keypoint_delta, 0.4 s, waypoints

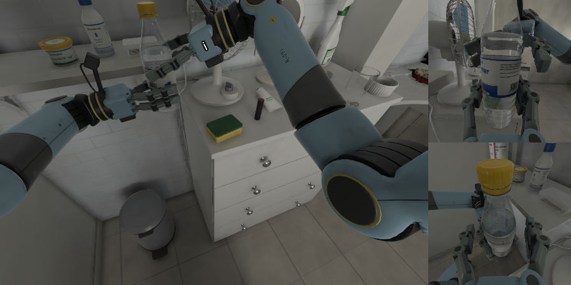R -124 168 393, -90 43 4, 5 1 100, 92. L -103 222 399, 92 -8 39, 39 -1 -92, 55. Head -21 46. Camera 1334, 0 72 69, 100 0 0

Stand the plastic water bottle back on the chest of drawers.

R501500499501500541497500461 L500499500497501508504501491
